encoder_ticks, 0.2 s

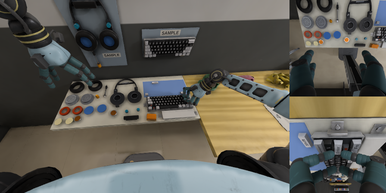R joints 63 74 -80 99 -72 65 16, 444 -288 37, 1 47 -88, -100 0 0, 11, tips 19 -14 110, 19 14 110, -19 10 108, -19 -10 108. L joints 122 61 -95 114 -66 104 -35, 396 239 302, 0 0 -100, 0 -100 0, 112, tips 19 66 131, 19 -66 131, -19 -66 131, -19 66 131. Torso joints 719. Camera 126 -6 558, 57 -4 -82, -8 -100 0
2768,2890,1133,3173,1229,2784,2228,11,19,-14,110,19,14,110,-19,10,108,-19,-10,108,3435,2746,963,3344,1291,3234,1649,112,19,66,131,19,-66,131,-19,-66,131,-19,66,131,719

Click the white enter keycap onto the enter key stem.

2769,2893,1134,3176,1230,2786,2230,1,19,-9,109,19,8,109,-19,6,109,-19,-6,109,3435,2747,963,3345,1292,3235,1649,112,19,66,131,19,-66,131,-19,-66,131,-19,66,131,719
